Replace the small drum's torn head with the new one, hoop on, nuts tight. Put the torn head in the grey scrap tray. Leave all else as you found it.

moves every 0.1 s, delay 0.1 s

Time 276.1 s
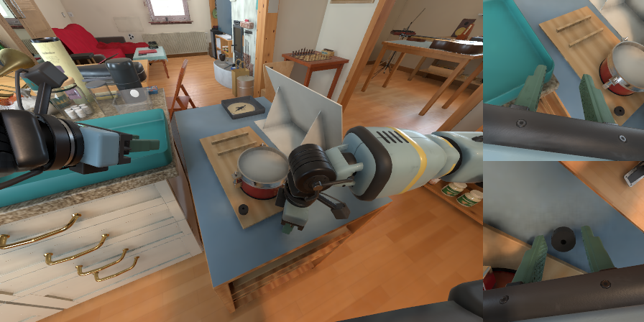C544 R529610304500600500469500405044e605542296 L447552322526557578595500469043e365521241 E492544

R500500500500500500460
R500500500500500500460
R500500500500500500461
hold
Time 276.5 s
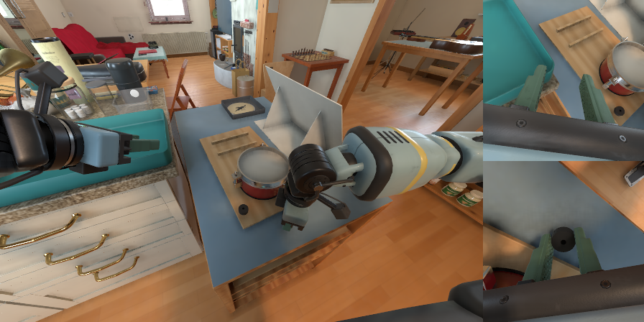C544 R529610304500600501469500405027e605542296 L447552322526557578595500469043e365521241 E492544

hold
hold
R500487500
R500473500
R500464500
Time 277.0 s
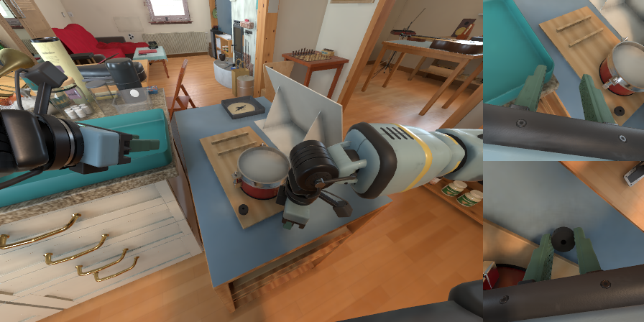C544 R529606304500600501469501405027e605541296 L447552322526557578595500469043e365521241 E492544

R500460501
R498460508499501500500e497479499 Le500500500
R496464517499504500500e493480501
R492473532500511500500e487485505
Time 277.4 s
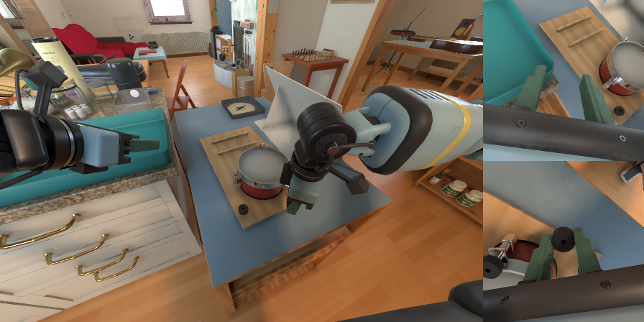C544 R528589307500600500468500405027e606533295 L447552322526557578595500469043e365521241 E492544

R489483545500517500500
R488490551500519500500
R488494553501519500500
R488496553501519500500
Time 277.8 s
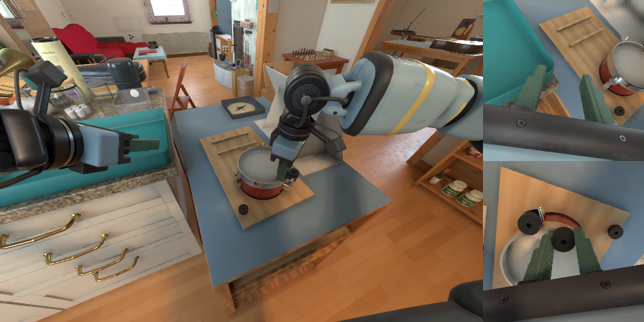C544 R524582326500600499445499416027e598528299 L447552322525557578595500469043e365521241 E492544

R488496553501519500500e469498511
R488496554501519500500e464498511
R488496553501519500500e460499510
R488497549501517500500
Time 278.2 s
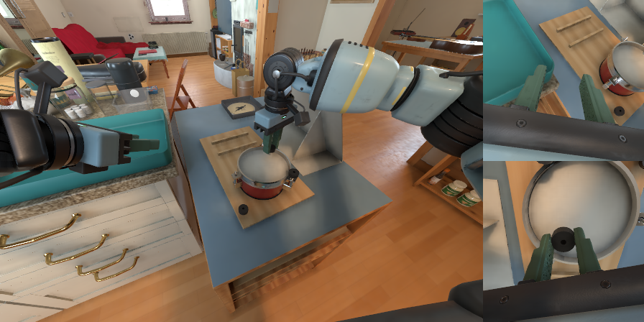C544 R517580352500600499421499439027e578528305 L447552322525557578595500469043e365521241 E492544

R490498542501515500500
R493499529501510500500
R496500517501506500500
R499500508
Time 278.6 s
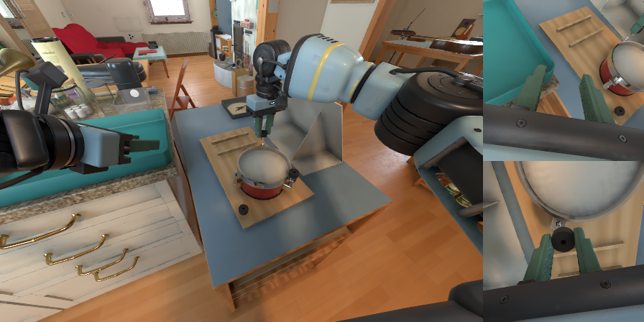C544 R514579366500600499412499452027e564529307 L447552322525557578595500469043e365521241 E492544

R500500503
hold
R500500501
hold
hold
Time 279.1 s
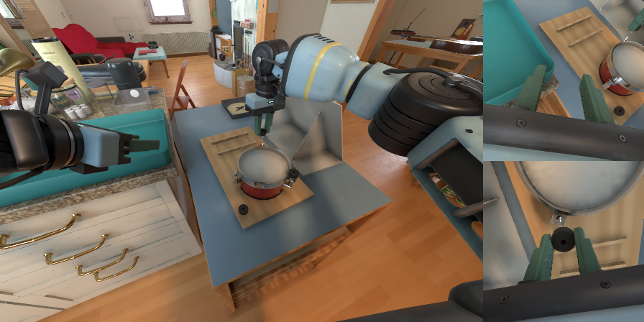C544 R514579367500600500412500453027e563529307 L447552322526557578595500469043e365521241 E492544

R503506498
R506511497501500499500
R505511498
R502508499
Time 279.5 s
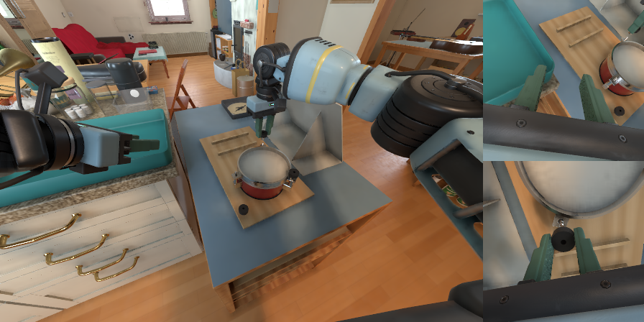C544 R515581366500600500412501453027e565530307 L447552322526557578595500469043e365521241 E492544

hold
R500501500
hold
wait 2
R499502500
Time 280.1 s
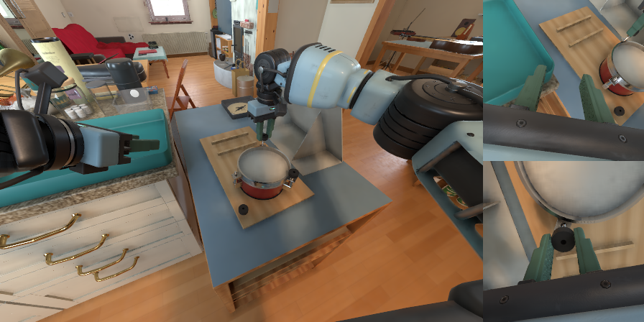C544 R516583366500600501412501453027e566531307 L447552322526557578595500469043e365521241 E492544

R499503500
R500504500
R500505500
R500505500
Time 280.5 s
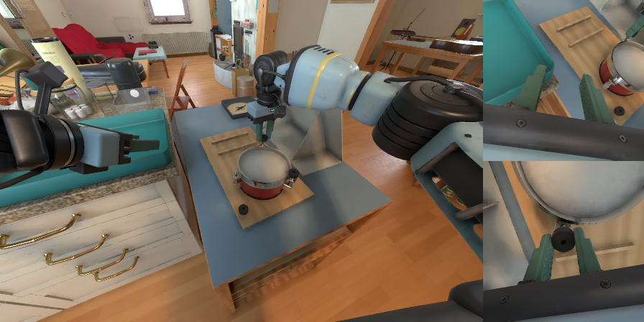C544 R515585366500600501412501453027e566532307 L447552322526557578595500469043e365521241 E492544

R500507499
R500506499
R500504499
hold
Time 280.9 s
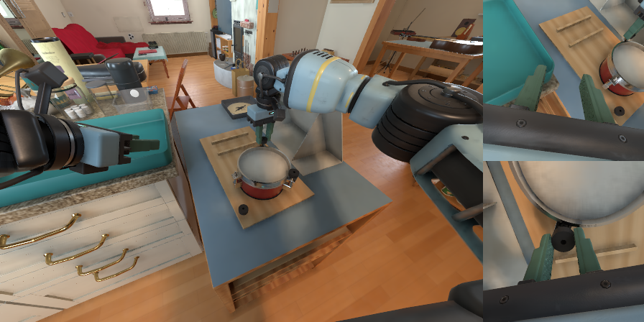C544 R515587366500600501412501453027e567533307 L447552322526557578595500469043e365521241 E492544

hold
hold
R500500499499525500500
R500500499499549500500
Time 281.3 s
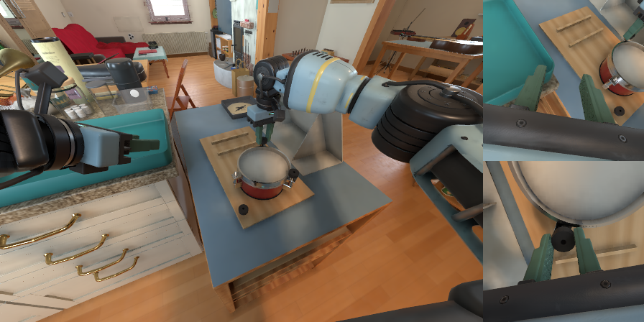C544 R515587366500600501410501457027e567533307 L447552322526557578595500469043e365521241 E492544

R500500499499557500500
R500500499499557501500
R500500499499557501500e501495499
R500500499499558500500
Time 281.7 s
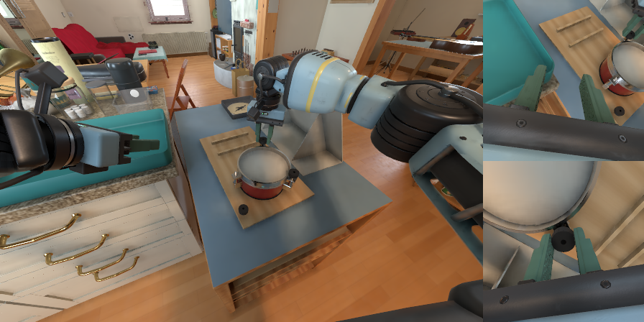C544 R515587366500600500408500540027e566533307 L447552322526557578595500469043e365521241 E492544

R500500499499558500500
R499499498500558500500
R499499498500558500500
R499499499499557500500
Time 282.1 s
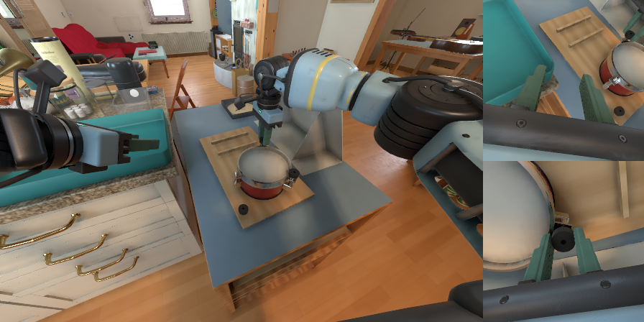C544 R515587366500600500473500596027e566531307 L447552322526557578595500469043e365520241 E492544

R499499499499557500500
R499499498500558501500
R499499498499558501500
R499499499499558501500
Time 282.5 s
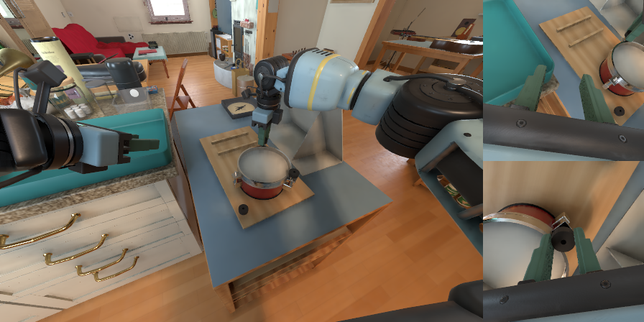C544 R515587366500600500557500582027e566530307 L447552322526557578595500469043e365520241 E492544

R499499499499557501500e498494499
R499499499499557501500
R499499499499558501500
R499499499499557501500
